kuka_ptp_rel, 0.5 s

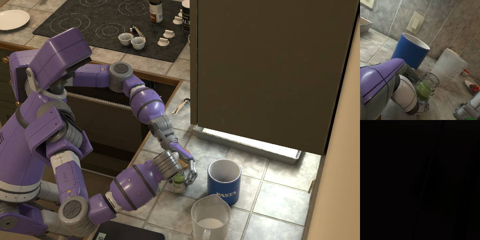R joints 150 104 -100 109 126 -100 -72, 301 -401 83, 0 0 -100, 6 100 0, 32, tips 16 21 125, 21 67 125, 4 68 125, -12 61 121. L joints 113 -11 -98 73 -96 12 -106, 401 -388 51, -53 -73 -43, -81 59 0, 36, tips 15 -20 124, 21 -71 126, 3 -72 125, -12 -70 122. Torso joints 363. Camera -64 -1474 1370, 30 69 -66, 91 -41 -2

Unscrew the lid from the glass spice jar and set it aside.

R: PTP_REL {A1 -6.55, A2 5.75, A3 -4.44, A4 3.90, A5 -5.00, A6 11.63, A7 -1.38}
R: GRIP(16.6)
L: PTP_REL {A1 -0.06, A2 0.03, A3 -0.10, A4 0.08, A5 -0.41, A6 -0.09, A7 0.39}
L: GRIP(21.1)
